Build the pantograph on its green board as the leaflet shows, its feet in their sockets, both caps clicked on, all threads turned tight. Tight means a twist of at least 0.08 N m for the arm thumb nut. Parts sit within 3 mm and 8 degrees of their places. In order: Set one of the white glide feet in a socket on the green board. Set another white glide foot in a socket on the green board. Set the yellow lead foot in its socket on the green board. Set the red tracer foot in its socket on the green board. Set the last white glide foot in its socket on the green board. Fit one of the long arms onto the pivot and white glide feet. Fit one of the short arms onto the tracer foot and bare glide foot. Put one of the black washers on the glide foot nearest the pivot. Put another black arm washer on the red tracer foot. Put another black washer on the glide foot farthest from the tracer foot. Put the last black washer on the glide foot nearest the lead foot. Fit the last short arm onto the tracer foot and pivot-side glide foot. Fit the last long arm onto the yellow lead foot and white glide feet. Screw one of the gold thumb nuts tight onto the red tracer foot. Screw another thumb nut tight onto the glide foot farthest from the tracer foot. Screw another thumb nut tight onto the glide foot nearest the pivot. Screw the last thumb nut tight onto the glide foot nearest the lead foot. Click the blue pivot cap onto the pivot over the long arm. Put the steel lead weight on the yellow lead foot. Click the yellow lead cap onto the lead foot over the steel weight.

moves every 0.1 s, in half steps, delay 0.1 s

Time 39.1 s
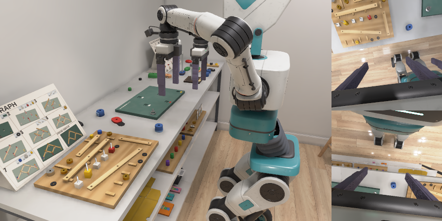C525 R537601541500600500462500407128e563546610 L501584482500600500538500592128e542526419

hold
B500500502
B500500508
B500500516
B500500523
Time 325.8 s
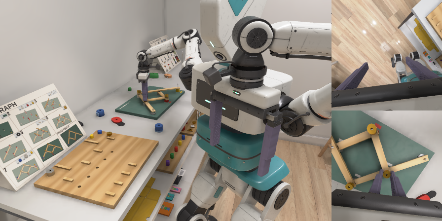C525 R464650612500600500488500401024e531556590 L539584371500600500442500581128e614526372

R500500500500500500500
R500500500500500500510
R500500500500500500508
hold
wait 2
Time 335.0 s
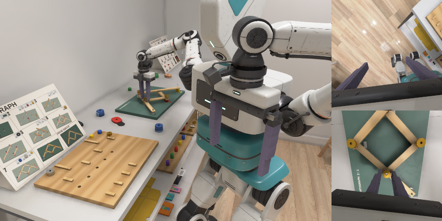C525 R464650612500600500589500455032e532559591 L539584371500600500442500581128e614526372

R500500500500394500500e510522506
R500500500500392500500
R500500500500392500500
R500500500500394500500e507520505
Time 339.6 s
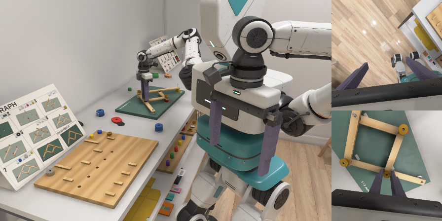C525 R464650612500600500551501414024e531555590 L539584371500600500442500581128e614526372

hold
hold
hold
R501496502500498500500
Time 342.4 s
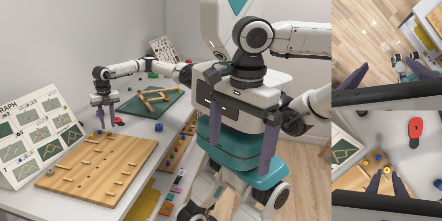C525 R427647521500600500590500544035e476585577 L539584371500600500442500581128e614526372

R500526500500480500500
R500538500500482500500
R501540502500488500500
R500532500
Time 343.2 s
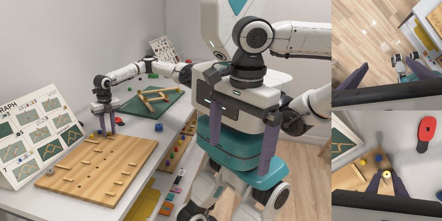C525 R426657521500600500583500555035e476586577 L539584371500600500442500581128e614526372

R500500500500500500465
hold
hold
hold
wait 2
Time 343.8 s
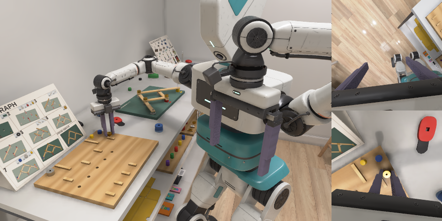C525 R426657521500600500583500555025e476586577 L539584371500600500442500581128e614526372

R500488500
R500468500
R500456500
R500456500
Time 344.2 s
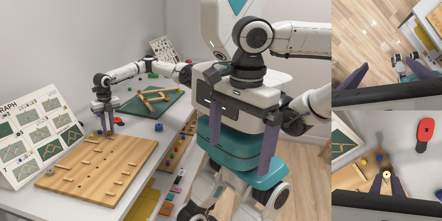C525 R426654521500600500583500555024e476585577 L539584371500600500442500581128e614526372

R500466500
R502484499
hold
hold
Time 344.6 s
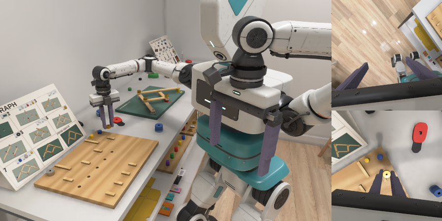C525 R427647521500600500583500555024e476585577 L539584371500600500442500581128e614526372

hold
hold
R501474506500486500500
R506448519500468500500
R522448554500454500500
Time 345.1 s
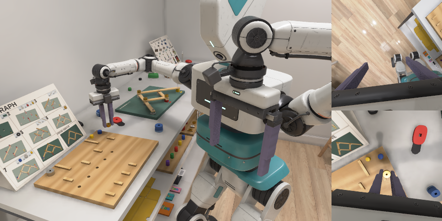C525 R427643522500600500579500561024e476585577 L539584371500600500442500581128e614526372

R536462588500444500500e586392545
R544478606500442500500e604394542
R547492611499446498500e606422532
R547500614499448498500
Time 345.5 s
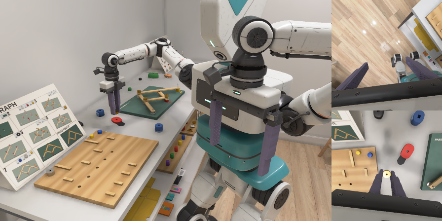C525 R435636541500600500548500588024e492566585 L539584371500600500442500581128e614526372

R545500615500446500500
R547500614502446499500
R547500614502446499500
R547500614502446499500
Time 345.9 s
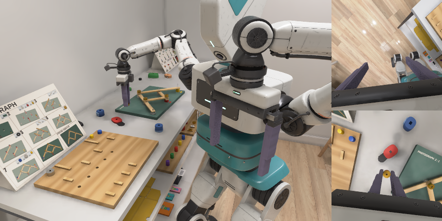C525 R445636566500600499510501600024e513556589 L539584371500600500442500581128e614526372

R546498612502446499500e567510508
R546498612502448499500e557516507
R547500614502448499500e549516504
R547500614502446499500e543518503
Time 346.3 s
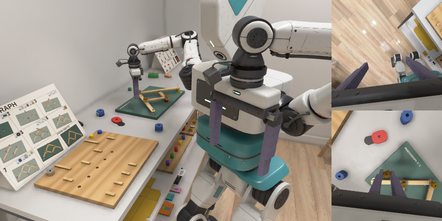C525 R455636591500600499471501596024e528558591 L539584371500600500442500581128e614526372

R544500613502446499500
R544500613502446499500
R547500614503446501500
R547498614503448501500
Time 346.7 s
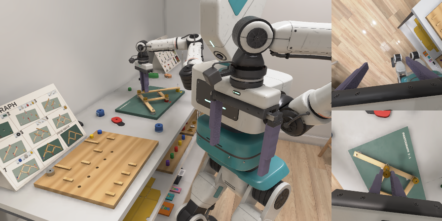C525 R465636616500600499435501576024e535562592 L539584371500600500442500581128e614526372

R547498614502448499500
R544504613502450499500
R543510611502452499500
R540518606503452501500
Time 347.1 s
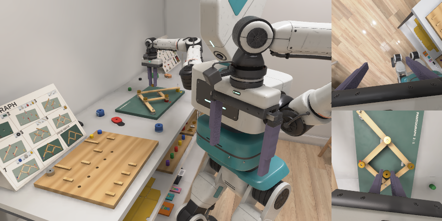C525 R476637641500600499412501547024e534567593 L539584371500600500442500581128e614526372

R536526595503450501500
R524528567504458500500
R512524537503470498500
R503512517503484498500
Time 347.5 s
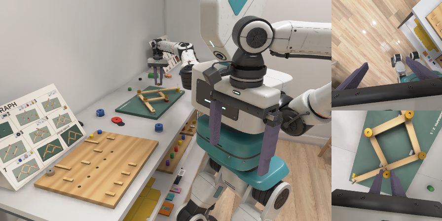C525 R483643658500600499401500516024e524574595 L539584371500600500442500581128e614526372

R499502505502494499500
hold
hold
hold
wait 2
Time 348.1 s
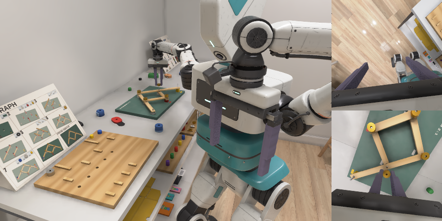C525 R483643659500600500401500511024e522575595 L539584371500600500442500581128e614526372

R497500499
hold
R500500500
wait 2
R499502498
R499504494
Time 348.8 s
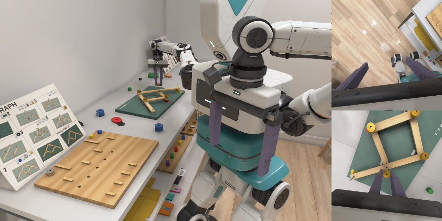C525 R483644659500600500401500511024e522575595 L539584371500600500442500581128e614526372

R501504490
R503504489
R501504490
R500504488
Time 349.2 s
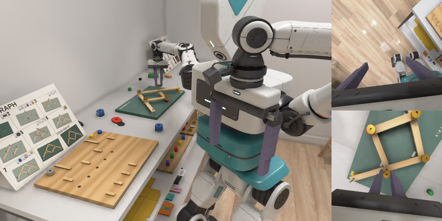C525 R483645657500600500401500511024e525575595 L539584371500600500442500581128e614526372

R499504489
R500504493
R501506497e505512501
R500508500e504514500
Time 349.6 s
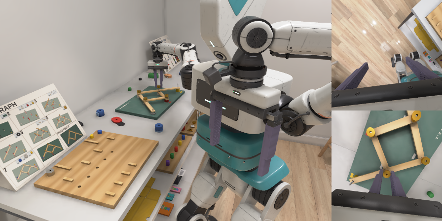C525 R483646655501600500401501511024e528575595 L539584371500600500442500581128e614526372

R500510500e502504499
R499510498e500502500
R500508500
R500508500
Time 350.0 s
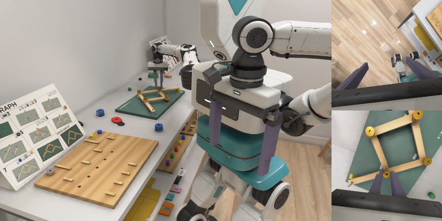C525 R483648655500600500401500511024e528577595 L539584371500600500442500581128e614526372

R500506500
hold
hold
R500502500500548500500
R500502500500598500500
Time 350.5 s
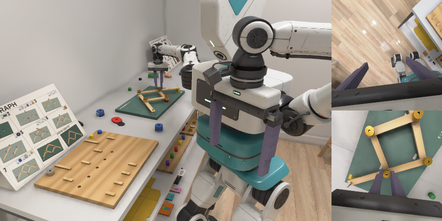C525 R483648655500600500401500511024e528577595 L539584371500600500442500581128e614526372

R500502500500614500500
R500502500500614500500
R500502500500616500500
R500502500500616500500e497502502
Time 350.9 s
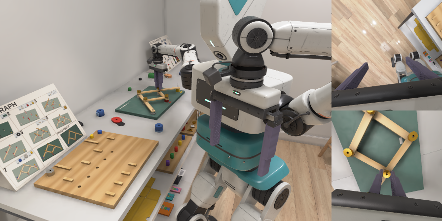C525 R483648655500600500438500579024e528575595 L539584371500600500442500581128e614526372

R500502500500614500500
R500502500498614501500
R500502500498616501500
R500502500500616500500
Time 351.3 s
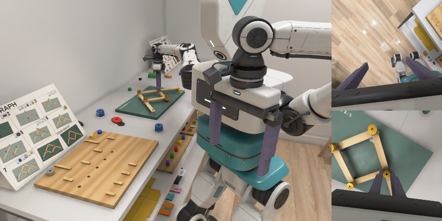C525 R483648656500600500521500598024e527575595 L539584371500600500442500581128e614526372

R500502500499614498500
R500502500500614500500
R500502500500616500500
R502502499500616500500e502498499
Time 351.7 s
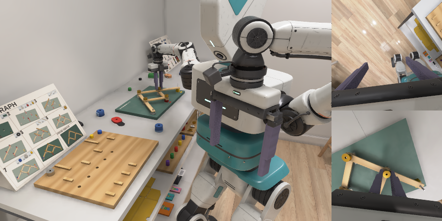C525 R483648656500600500588500547024e526573595 L539584371500600500442500581128e614526372

R500502500500616500500
R500502500500614500500
R500502500500614500500
R499502498500616500500
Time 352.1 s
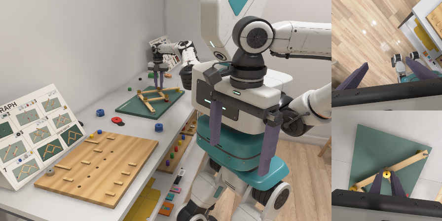C525 R483648656500600500593500462024e526571594 L539584371500600500442500581128e614526372

R499502498500616500500
R500502500500614500500e499494498
R500502500500614500500
R500502500500616500500
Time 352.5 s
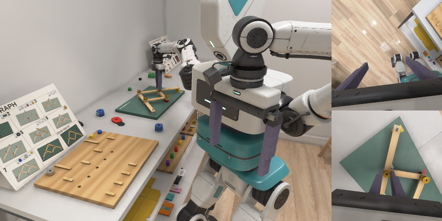C525 R483648655500600500530500405024e525569594 L539584371500600500442500581128e614526372

R500502500500616500500
R500502500500606500500
R500502500500566500500
R500502500500524500500
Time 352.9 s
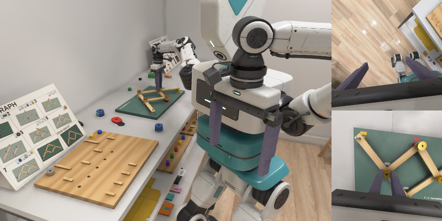C525 R483648655500600500448500414024e523566593 L539584371500600500442500581128e614526372

hold
hold
R500502500500498500510
R500502500500498500508
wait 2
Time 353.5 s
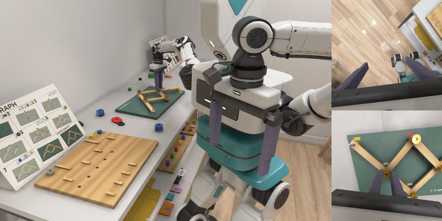C525 R483648655500600500440500420024e523566593 L539584371500600500442500581128e614526372

hold
hold
R500500500500492500500
R500500500500452500500
